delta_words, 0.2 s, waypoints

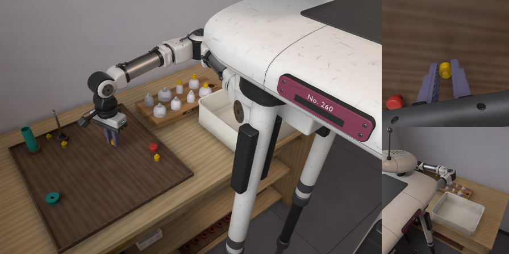R -255 719 779, 0 100 0, -87 0 50, 18. Base. Camera 1528, 1 64 77, 100 -1 0

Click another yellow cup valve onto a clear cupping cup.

R right 30 up 28 away 29 tipaway 0 close 10 B500500500
